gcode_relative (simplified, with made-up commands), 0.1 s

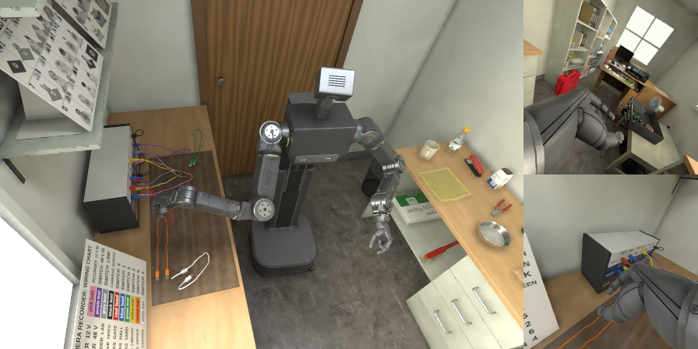R 296 -675 250, 23 -38 -90, -82 -57 3, 12, tips 13 22 105, 13 57 106, 5 37 62, -8 34 55, -18 33 50. L 503 182 201, 56 -74 -37, -76 -64 11, 13, tips 13 -21 104, 13 -57 105, 5 -36 63, -8 -34 55, -18 -33 50. Base. Camera 982 -435 1282, -63 15 -76, 14 99 8

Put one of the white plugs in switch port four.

T1 G91 G1 X0.0 Y0.0 Z0.0 A0.0 B0.0 C0.0 S12.2
T2 G91 G1 X0.0 Y0.0 Z0.0 A-0.1 B0.1 C0.0 S13.3
M100 (base) 5.2 0.9 1.0
